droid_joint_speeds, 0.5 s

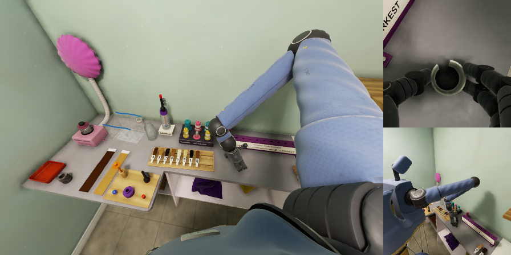R joints 107 42 -146 137 -78 -20 7, 435 -446 45, -5 -47 -88, -99 11 0, 44, tips 0 -33 176, 15 32 178, -15 33 178. Torso joints 817. Head -19 44. Camera 134 -34 756, 68 -23 -70, -33 -95 0

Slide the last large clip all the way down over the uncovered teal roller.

[0.32, 0.01, 0.08, 0.14, -0.10, 0.25, -0.11, 0.81, 0.000, 0.000, 0.000, 0.000, 0.000, 0.000, 0.000, 0.000, 0.000, 0.003, 0.00, 0.00]
